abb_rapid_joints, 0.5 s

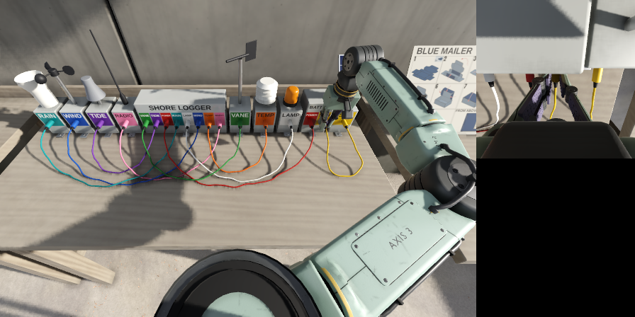R joints 67 93 -85 74 90 -85 7, 801 -308 74, 19 0 -98, 1 -100 0, 14. Torso joints 620. Base. Head 0 50. Camera 231 0 565, 64 0 -77, 0 -100 0
MoveAbsJ [67.5,92.9,-85.3,74.4,90.3,-84.6,6.8], vmax, fine, tool0;
g_MoveTo 13.6;
Set_torso [620.1];
Set_base [0.0,0.0,0.0];
Set_head [-0.1,50.4];

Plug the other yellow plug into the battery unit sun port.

MoveAbsJ [67.3,93.0,-85.2,74.3,90.2,-84.8,6.8], vmax, fine, tool0;
g_MoveTo 25.8;
Set_base [0.6,-0.1,0.0];
